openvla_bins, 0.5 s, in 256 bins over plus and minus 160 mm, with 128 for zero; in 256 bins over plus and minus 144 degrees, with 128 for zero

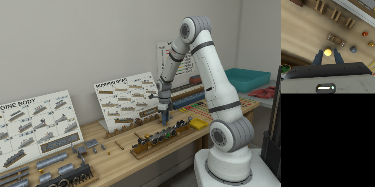R 148 163 1073, 9 94 32, 44 -33 84, 37. Base. Camera 1403, -9 -94 -33

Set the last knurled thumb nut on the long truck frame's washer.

128 128 128 128 128 128 0 128 128 128
